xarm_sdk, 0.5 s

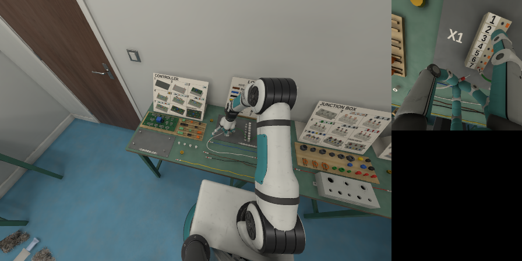R 597 143 910, -3 4 -100, -59 -81 -1, 5, tips 0 -9 132, 97 -31 141, 7 9 133, -6 8 133, -97 -31 141. Base. Camera 11 206 1760, 53 14 -83, 25 -97 0
arm.set_servo_cartesian([597.2, 143.4, 909.7, -179.1, 2.8, -36.1])
arm.set_gripper_position(24)
arm.move_thumb(0.0, -8.8, 132.0)
arm.move_index(96.9, -31.4, 141.2)
arm.move_middle(6.9, 9.1, 133.0)
arm.move_ring(-6.4, 8.4, 133.0)
arm.move_little(-97.0, -31.2, 141.1)
base.move(0.0, 0.0, 0.0)

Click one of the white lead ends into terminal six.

arm.set_servo_cartesian([580.0, 127.4, 876.2, -177.6, 5.7, -8.4])
arm.set_gripper_position(0)
arm.move_thumb(0.0, -5.6, 130.4)
arm.move_index(92.9, -30.4, 143.2)
arm.move_middle(4.0, 6.0, 130.1)
arm.move_ring(-4.3, 6.1, 130.6)
arm.move_little(-93.0, -30.2, 143.1)
base.move(-0.1, -0.2, 0.0)
